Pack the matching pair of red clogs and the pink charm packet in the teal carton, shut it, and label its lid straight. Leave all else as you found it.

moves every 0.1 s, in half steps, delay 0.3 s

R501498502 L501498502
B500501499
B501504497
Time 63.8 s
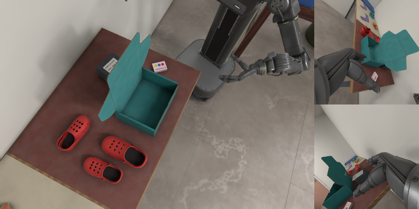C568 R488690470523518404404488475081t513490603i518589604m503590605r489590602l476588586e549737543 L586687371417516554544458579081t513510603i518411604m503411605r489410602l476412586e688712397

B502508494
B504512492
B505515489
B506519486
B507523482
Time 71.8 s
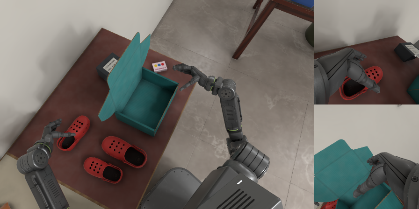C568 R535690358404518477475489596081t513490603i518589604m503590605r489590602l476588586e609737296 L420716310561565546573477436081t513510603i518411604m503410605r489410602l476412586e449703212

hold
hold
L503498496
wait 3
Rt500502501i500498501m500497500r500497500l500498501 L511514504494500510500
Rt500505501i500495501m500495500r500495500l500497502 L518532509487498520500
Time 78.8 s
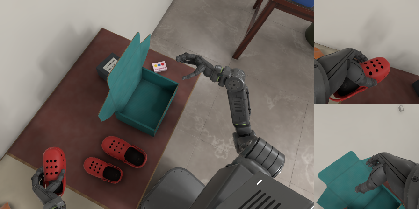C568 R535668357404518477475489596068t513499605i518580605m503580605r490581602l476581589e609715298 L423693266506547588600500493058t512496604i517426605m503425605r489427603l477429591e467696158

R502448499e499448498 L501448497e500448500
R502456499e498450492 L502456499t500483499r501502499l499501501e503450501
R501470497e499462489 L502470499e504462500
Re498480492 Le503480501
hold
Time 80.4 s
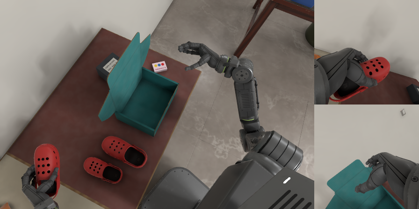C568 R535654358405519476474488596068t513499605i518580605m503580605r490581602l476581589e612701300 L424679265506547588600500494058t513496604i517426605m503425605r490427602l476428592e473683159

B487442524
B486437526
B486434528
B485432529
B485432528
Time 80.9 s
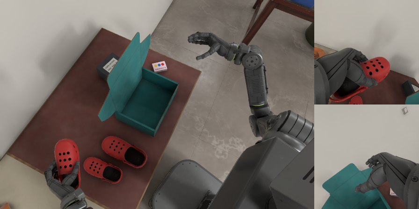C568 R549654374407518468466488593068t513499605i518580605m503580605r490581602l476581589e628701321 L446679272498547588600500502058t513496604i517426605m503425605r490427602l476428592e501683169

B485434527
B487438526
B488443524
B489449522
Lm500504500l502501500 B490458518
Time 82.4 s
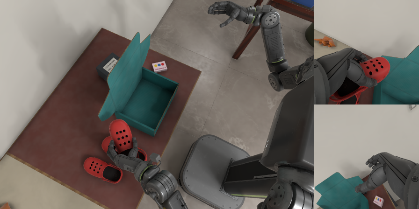C568 R568654406414518453451488586068t513499605i518580605m503580605r490581602l476581589e655701367 L483679288484547587598500519058t513496604i517426605m503425605r490427602l478428592e555683196

hold
R480528496502504490500 L511506522493508499500
R460558495505508482500 L522514545487518497500
R437586495506512472500 L533522571480528496500
R425598492507514470500 L536528583478534495500
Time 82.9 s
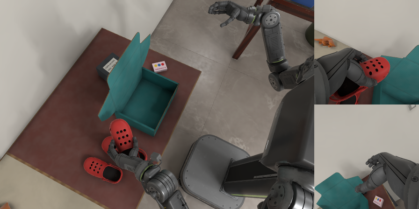C568 R568654406414518453451489586068t513499605i518580605m503580605r490581602l476581589e655701367 L484679289484547587598500518058t513496604i517426605m503425605r490427602l477428592e555682196

R418602491509514469500 L540530590475536494500
R413602491512514470500 L543530592475536494500
R411602491513514471500 L545530596475538494500
R411604491514514473500 L547532600476538496500
R412606490514514475500 L546532602478540495500
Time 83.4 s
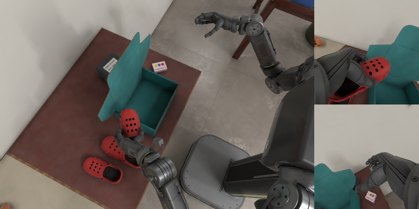C568 R552676405416539463457493590068t513499605i518580605m503580605r490581602l476581589e649704363 L492686306505561579600498496058t513496604i517426605m503425605r490427602l477428592e545682206

R414606489517514476500e435512467 L547534604479540495500
R416608488518514478500e446506477 L550532607481540494500
R422612487517512480500e460500495 L551532609482540495500
R432618489518512482500e470496503 L551528609482540495500
R445622492517510485500e472496503 L549526605482540495500
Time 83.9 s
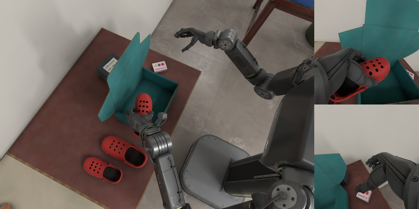C568 R535697404421556475464491593068t513499605i518580605m503580605r490581602l476581589e636707357 L501693325526571565595492471058t513496604i517426605m503425605r490427602l477428592e536683224

R458612492516508488500e478496504 L542528586484534495500
R470594493513506491500e480496505 L533532562488528495500
R484558495511504495500e487498506 L519526533
R494528496 L509514513497508499500
hold
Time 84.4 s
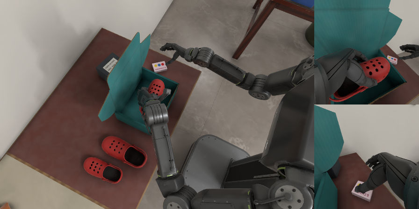C568 R521723402427567489470483594068t513499605i518580605m503580605r490581602l476581589e631706358 L511700347546577544582482446058t513496604i517426605m503425605r490427602l477428592e532681244

R502500499500500500500 L502498499
R502498499
hold
L502516499501498502500
L504546498500496504500
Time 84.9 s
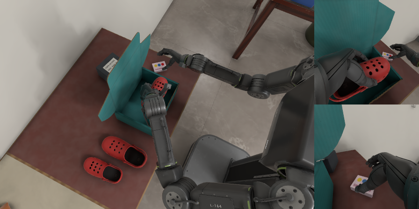C568 R521727402427568491471481594068t513499605i518580605m503580605r490581602l476581589e630706358 L512702349548577542580481443058t513496604i517426605m503425605r490427602l477428592e532681246

L507578496498496505500
L508600494498496505500
L510604493
L512598492
L512582492e521520497
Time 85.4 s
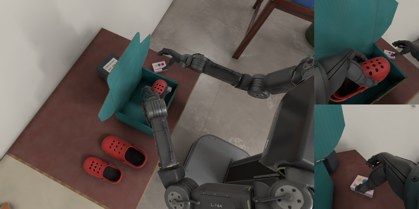C568 R521727402427568491471481594068t513499605i518580605m503580605r490581602l476581589e631706358 L513715349545579542582483445058t513496604i517426605m503425605r490427602l477428592e535685246

L509564496
L505542497t499484499i501508500m501505500r499502501
L504522498
hold
hold
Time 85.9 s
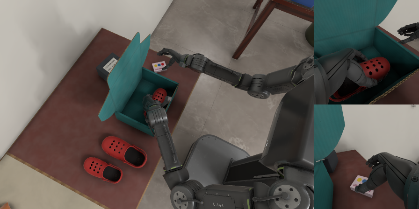C568 R521727402427568491471481594068t513499605i518580605m503580605r490581602l476581589e630706358 L514730348544579542582483445058t513496604i517426605m503425605r490427602l477428592e540690245

hold
L500496500t500488500i500505500m500504500r500501500
L500494500t500496500i500502500m500501500
Lt500501500i500499500m500499500r500499500l500499500
Lt500501500i500499500m500499500r500498500l500498500
L501496497t500501500i500498500m500498500r500497500l501499500
L501494497t500502500i500497500m500497500r500497500l500498500
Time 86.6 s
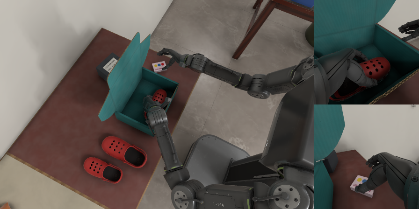C568 R521727402427568491471481594068t513499605i518580605m503580605r490581602l476581589e630706358 L514731348544579542582483446060t513498604i518426605m504425606r489427603l476428592e540690245

L499480498t500504500i500495500m500496500r500494500l500493498
L498464501l500493498
L496446502i499498500l500495498
L493436504i499499500r501499499
L493436504
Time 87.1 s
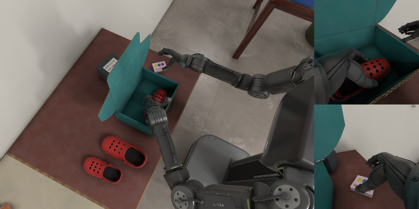C568 R521727402427568491471481594068t513499605i518580605m503580605r490581602l476581589e630706358 L514728348544579542582483446068t513501604i518421605m503420606r489420603l477421590e539689245

L492446502
L496466500
L498482501
hold
hold
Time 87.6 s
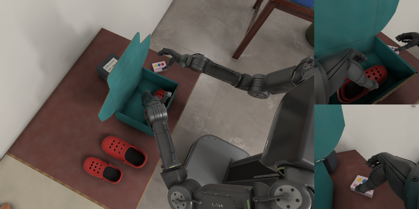C568 R521727402427568491471481594068t513499605i518580605m503580605r490581602l476581589e630706358 L512717349544579542582483446070t513502604i518419605m503420606r490420602l477421590e536686246

hold
L499482494504492503500t500505500i500495500m500494500r500494500l500494497
L496464487504482504500t500508499i500492499m500490500r500491500
L486452471506470504500l500494497
L474448457509462505500t500504499i500496499r500495500l499494497
L462454441511458504500
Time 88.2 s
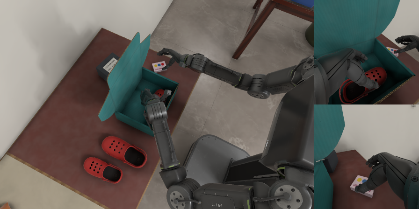C568 R521727402427568491471481594068t513499605i518580605m503580605r490581602l476581589e630706358 L512714349542579545584485449079t512506604i518415605m503415606r490415602l477418589e536686245

L453462427511456504500e509504442
L446472417510456502500
L442478410510454502500
L441486407510454502500
L441490407510454502500
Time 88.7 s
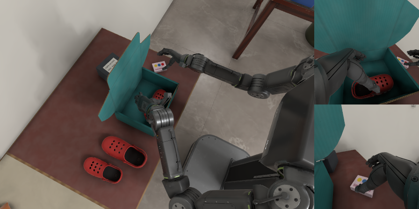C568 R521727402427568491471481594068t513499605i518580605m503580605r490581602l476581589e630706358 L504705339526577559595489472081t512510603i518411604m503410606r490410602l476412586e538688234

L441494407510454502500
L442498408510454502500e523504451
L444500409509454500500
L447504410511456499500
L449508409511456499500
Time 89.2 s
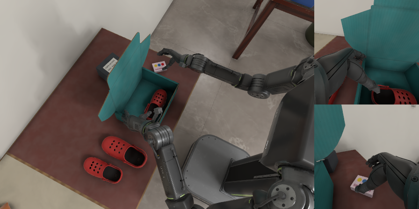C568 R521727402427568491471481594068t513499605i518580605m503580605r490581602l476581589e630706358 L489702317501572570599491508081t512510603i518411604m503410606r490410602l476412586e543689222

L449510409511454499500
L450512407509454500500
L450516407509454500500e525508479
L449518405511454499500e523506480
L449522405511454499500e522508485
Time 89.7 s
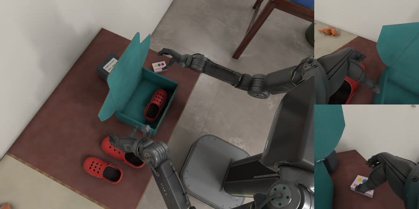C568 R521727402427568491471481594068t513499605i518580605m503580605r490581602l476581589e630706358 L478704300480566572593489536081t512510603i518411604m503410606r490410602l476412586e549691214

L451524406511454499500e521510492
L453528409511454499500e519512502
L455532417511454499500e515516513
L458538429510454497500e511518523
L468540449508460498500
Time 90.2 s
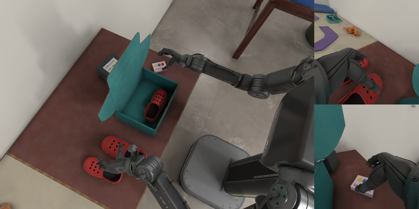C568 R521727402427568491471481594068t513499605i518580605m503580605r490581602l476581589e630706358 L466708278456561566574483565081t512510603i518411604m503410606r490410602l476412586e554692210

L479538470508466498500
L489528487
hold
L500502500500496500500
hold
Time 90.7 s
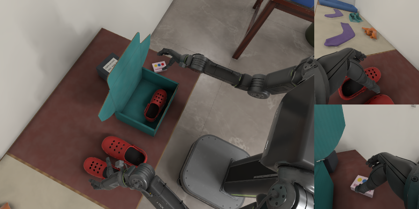C568 R520727402428568491471481594068t513499605i518580605m503580605r490581602l476581589e630706358 L459715267440557556555478581081t512510603i518411604m503410606r490410602l476412586e557696215

hold
hold
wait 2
R501498502
hold
hold
